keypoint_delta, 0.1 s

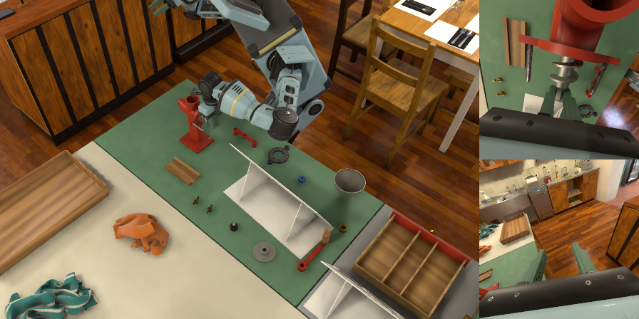R -389 1135 1848, -80 40 -45, -49 0 87, 50. L -101 1308 1294, 4 100 -4, 68 0 74, 16. Base. Camera 1501, 0 76 65, 100 0 0

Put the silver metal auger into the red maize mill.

R500500500 L496500504490500489510500511 B500500500
